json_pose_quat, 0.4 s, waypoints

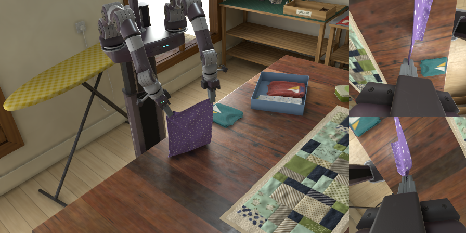R 537 -113 318, 4 37 -93, 100 -6 2, 2. L 549 113 317, 2 3 -100, -100 6 -1, 2. Base. Camera 1781 -642 1214, -76 34 -56, 46 89 -9
{"right": {"position": [0.537, -0.113, 0.318], "rotation": [0.124, -0.714, -0.674, -0.145], "gripper": 0.002}, "left": {"position": [0.549, 0.113, 0.317], "rotation": [0.017, -0.686, 0.727, 0.006], "gripper": 0.002}, "base": [0.000, 0.000, 0.000]}

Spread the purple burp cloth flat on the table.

{"right": {"position": [0.501, -0.112, 0.348], "rotation": [0.126, -0.714, -0.674, -0.143], "gripper": 0.000}, "left": {"position": [0.513, 0.116, 0.348], "rotation": [0.014, -0.686, 0.727, 0.008], "gripper": 0.001}}
